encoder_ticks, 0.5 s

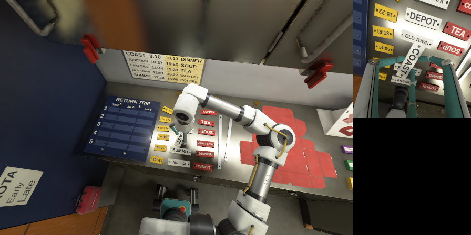R joints 116 26 -83 100 -75 101 2, 480 -1 81, 0 0 -100, -28 -96 0, 40, tips 0 -29 200, 22 13 199, -21 13 199. Torso joints 201. Base. Camera 215 1 820, 45 5 -89, 10 -99 0
3363,2348,1108,3190,1193,3197,2076,40,0,-29,200,22,13,199,-21,13,199,201,0,0,2048

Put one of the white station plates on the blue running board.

3360,2348,1113,3178,1190,3203,1308,25,0,-19,197,18,5,198,-19,6,197,201,0,0,2048
